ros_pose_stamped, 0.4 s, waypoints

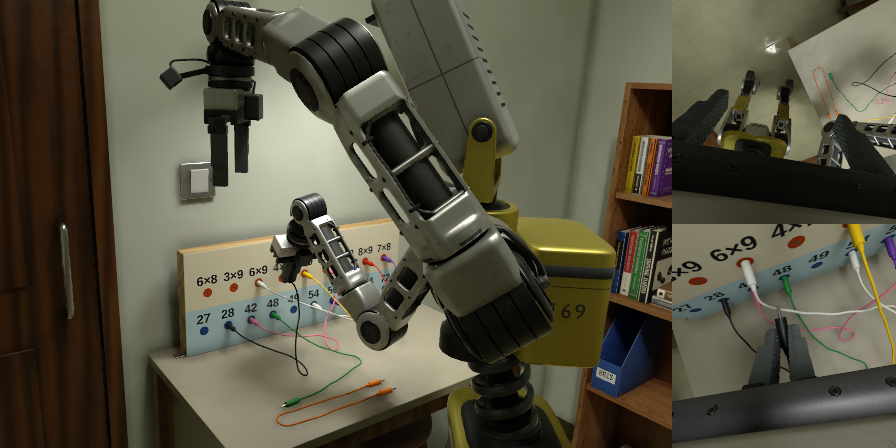R 386 -488 201, 27 -39 -88, -83 -56 0, 10. L 402 -42 523, 0 0 -100, 0 -100 0, 110. Base. Camera 176 805 668, 8 -97 -25, -100 -9 3
right_pose: {position: {x: 0.3864, y: -0.4880, z: 0.2008}, orientation: {x: 0.857, y: -0.456, z: 0.215, w: 0.112}}
right_gripper: {position: 0.0105}
left_pose: {position: {x: 0.4016, y: -0.0419, z: 0.5227}, orientation: {x: 1.000, y: 0.000, z: 0.000, w: 0.000}}
left_gripper: {position: 0.1100}
base: {forward: 0.0000, left: 0.0000, turn_left: 0.000}

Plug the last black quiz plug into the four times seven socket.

right_pose: {position: {x: 0.3790, y: -0.5494, z: 0.1673}, orientation: {x: 0.880, y: -0.408, z: 0.221, w: 0.103}}
right_gripper: {position: 0.0001}
left_pose: {position: {x: 0.4011, y: -0.0423, z: 0.5230}, orientation: {x: 1.000, y: 0.001, z: 0.000, w: 0.000}}
base: {forward: 0.0000, left: 0.0001, turn_left: 0.000}
